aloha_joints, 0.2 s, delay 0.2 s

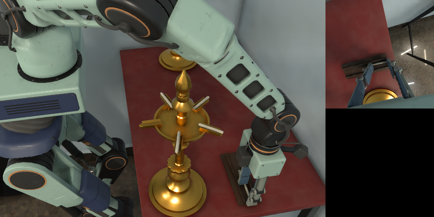R joints 56 64 35 94 -53 41 6, 474 -270 750, 0 -1 -100, 1 -100 1, 49. Torso joints 374. Base. Camera 193 -650 1466, 12 69 -71, 99 -17 0
[0.984, 1.111, 0.614, 1.643, -0.932, 0.708, 0.109, 0.35, 0.374, 0.000, 0.000, 0.000]

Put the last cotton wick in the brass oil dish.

[0.923, 1.143, 0.661, 1.525, -0.904, 0.802, 0.106, 0.32, 0.375, 0.000, 0.000, 0.000]
